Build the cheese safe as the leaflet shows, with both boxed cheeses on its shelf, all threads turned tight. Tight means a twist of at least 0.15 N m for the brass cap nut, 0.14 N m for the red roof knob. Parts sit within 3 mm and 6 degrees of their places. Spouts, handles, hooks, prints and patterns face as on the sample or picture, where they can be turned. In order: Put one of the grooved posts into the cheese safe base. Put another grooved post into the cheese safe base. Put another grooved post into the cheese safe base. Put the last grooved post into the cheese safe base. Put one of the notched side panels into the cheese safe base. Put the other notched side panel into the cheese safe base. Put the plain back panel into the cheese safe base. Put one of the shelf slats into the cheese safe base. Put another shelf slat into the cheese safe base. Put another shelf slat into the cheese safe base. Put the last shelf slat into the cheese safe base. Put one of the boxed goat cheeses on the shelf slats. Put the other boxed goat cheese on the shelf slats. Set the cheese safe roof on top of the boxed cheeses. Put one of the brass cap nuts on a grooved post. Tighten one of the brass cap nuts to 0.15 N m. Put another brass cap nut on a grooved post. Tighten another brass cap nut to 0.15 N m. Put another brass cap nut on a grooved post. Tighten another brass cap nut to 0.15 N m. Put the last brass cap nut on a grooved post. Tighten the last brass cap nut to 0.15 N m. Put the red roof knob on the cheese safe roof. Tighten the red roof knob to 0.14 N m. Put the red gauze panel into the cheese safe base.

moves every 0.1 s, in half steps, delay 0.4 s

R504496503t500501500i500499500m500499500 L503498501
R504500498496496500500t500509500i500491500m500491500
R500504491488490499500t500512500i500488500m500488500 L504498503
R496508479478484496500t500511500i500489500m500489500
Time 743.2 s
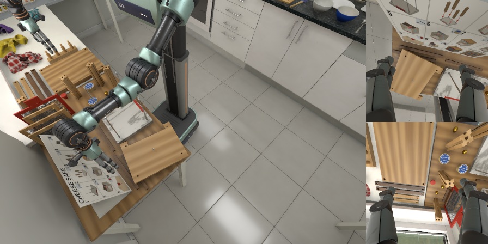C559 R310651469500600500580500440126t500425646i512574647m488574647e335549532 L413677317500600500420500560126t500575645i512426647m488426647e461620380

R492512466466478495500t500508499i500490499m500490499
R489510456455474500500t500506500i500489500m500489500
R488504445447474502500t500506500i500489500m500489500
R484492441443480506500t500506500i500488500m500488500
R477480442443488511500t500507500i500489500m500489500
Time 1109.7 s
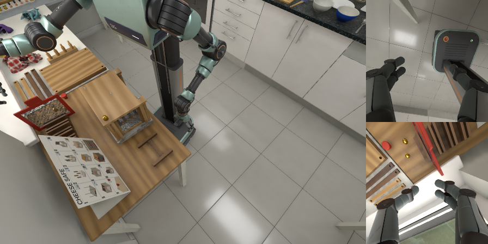C559 R279666389501600500518500402032t500475645i512524647m488524646e338621441 L497750397500600500419500558090t500554645i512447647m488447647e538645447

R515516535500496500500
R524530557500494500500
R531544574500490500500
R533556578500490500500
R533568575500490500500
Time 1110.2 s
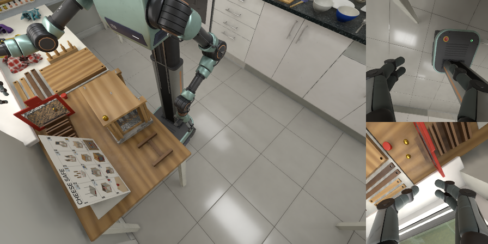C559 R280666391500600500519500402032t500475645i512524647m488524646e338623442 L497750397500600500419500558090t500554645i512447647m488447647e538645447

R530582563500488500500
R523590551500488500500
R516594537500490500500
R513602525500490500500
R509600513500490500500
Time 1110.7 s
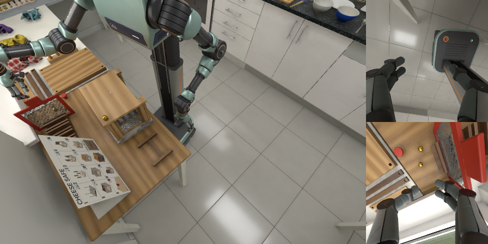C559 R288682410500600500527500404032t500475645i512524647m488524646e342642463 L497750397500600500419500558090t500554645i512447647m488447647e538645447

R505592506500490500500
R501566502500492500500
R503546501
R500520500
hold
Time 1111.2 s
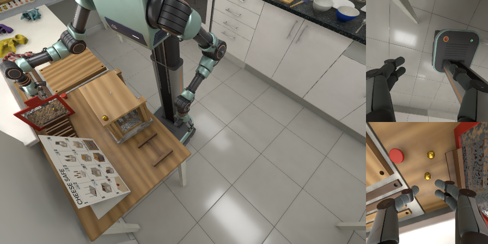C559 R292709418500600500537500407032t500475645i512524647m488524646e349650473 L497750397500600500419500558090t500554645i512447647m488447647e538645447

R501496502500498500500
hold
hold
hold
hold
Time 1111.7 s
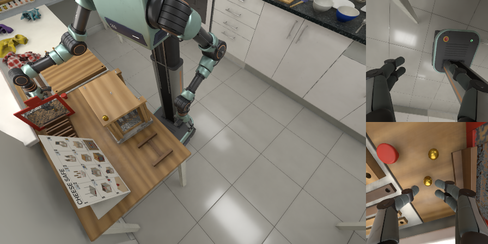C559 R292718417500600500540500408032t500475645i512524647m488524646e350651471 L497750397500600500419500558090t500554645i512447647m488447647e538645447

R500512500499502503500t500501500i500498500
R500528500t500509498i500492498m500493499
R503536501500502500500t500502500i500498500m500499500
R502536499t500511497i500491498m500492498
R503528501t500498501i500501501m500500501
R501518502t500504499i500496499m500496499
Rt500495502i500504501m500502501
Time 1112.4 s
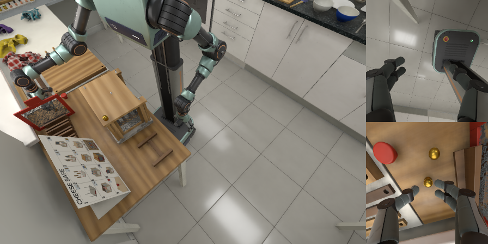C559 R292721418500600500539500408028t500477645i512522646m488523646e351651470 L497750397500600500419500558090t500554645i512447647m488447647e538645447

R501500502m500502501
hold
hold
R503500501t500504500i500496500m500496500
Rt500505500i500495500m500495500
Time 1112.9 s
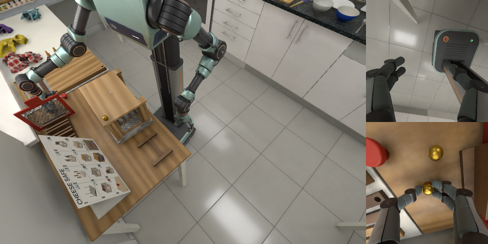C559 R292728417500600500539500408019t500482644i512518646m488518645e351651467 L497750397500600500419500558090t500554645i512447647m488447647e538645447

Rt500505500i500495500m500495500
R500498500t500503499i500498499m500498499
Rt500510496i500493497m500493497
Rt500516493i500488495m500488495
Rt500516492i500487495m500487495
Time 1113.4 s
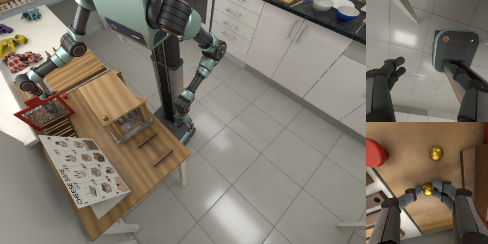C559 R292728417500600500539500408018t500482645i512517647m488517647e351651467 L497750397500600500419500558090t500554645i512447647m488447647e538645447

Rt500516493
Rm500487495
Ri500486495m500486495
hold
R503496501
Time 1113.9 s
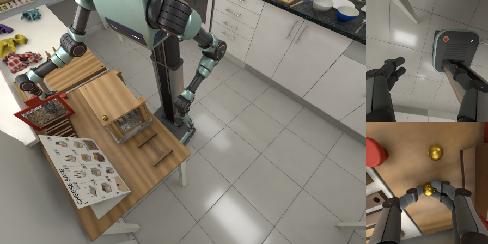C559 R291728417500600500539500408013t500485644i512516646m488515646e351651467 L497750397500600500419500558090t500554645i512447647m488447647e538645447

hold
Rt500515494i500488496m500487496
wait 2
R501482502t500513494i500489496m500489495
R500466500498498501500t500512495i500490496m500490496
R496444502500490500500t500511496i500491497m500491496
